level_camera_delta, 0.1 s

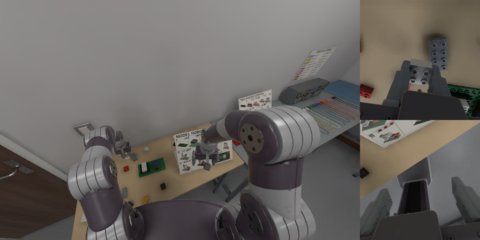R 124 600 302, 0 100 0, 100 0 1, 94. L -386 795 453, -1 100 2, 95 0 32, 30. Base. Camera 868, 0 69 72, 100 0 0

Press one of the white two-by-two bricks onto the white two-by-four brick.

R500500500500500500500 L549486474499500499490 B500500500
